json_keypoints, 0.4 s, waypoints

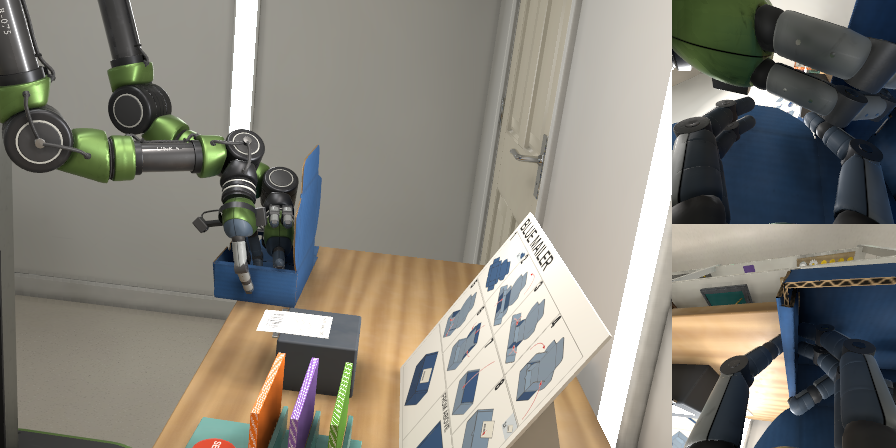R 489 -104 35, 22 -14 -97, 1 99 -14, 5, tips 0 -1 144, 12 22 145, -12 21 145. L 536 -82 106, 18 -98 12, 6 -11 -99, 54, tips 0 31 144, 12 -40 146, -12 -40 147. Base. Camera 722 -1307 503, -7 96 -27, 99 10 9
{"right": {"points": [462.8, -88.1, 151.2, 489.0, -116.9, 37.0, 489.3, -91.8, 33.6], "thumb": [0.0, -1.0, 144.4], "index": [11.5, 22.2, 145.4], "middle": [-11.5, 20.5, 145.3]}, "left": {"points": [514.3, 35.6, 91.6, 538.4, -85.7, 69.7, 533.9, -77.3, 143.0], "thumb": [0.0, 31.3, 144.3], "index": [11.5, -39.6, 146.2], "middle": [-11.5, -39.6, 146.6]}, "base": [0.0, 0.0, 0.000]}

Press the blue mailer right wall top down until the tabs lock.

{"right": {"points": [463.3, -90.0, 151.4, 489.5, -114.4, 36.4, 489.7, -94.5, 34.0], "thumb": [0.0, 9.0, 138.9], "index": [11.5, 19.2, 144.5], "middle": [-11.5, 12.4, 143.1]}, "left": {"points": [513.6, 35.0, 84.8, 538.3, -88.2, 46.7, 531.5, -76.0, 152.8], "thumb": [0.0, 64.8, 143.1], "index": [11.5, -40.0, 146.2], "middle": [-11.5, -39.9, 146.7]}, "base": [-0.3, 0.0, 0.000]}
